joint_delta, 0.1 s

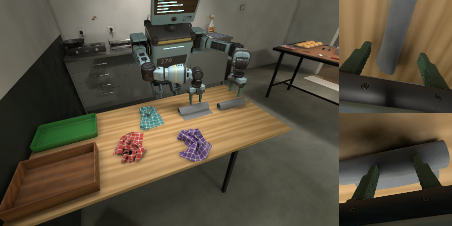R joints 103 8 -87 79 -102 89 -109, 515 13 66, 1 0 -100, 1 100 0, 60. L joints 105 41 -80 80 -98 92 -51, 585 278 113, -1 -1 -100, -100 0 1, 80. Torso joints 422. Base. Camera 1370 -480 681, -76 26 -59, 35 94 -4

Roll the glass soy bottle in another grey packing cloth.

R497500498498498497499500 B500500500
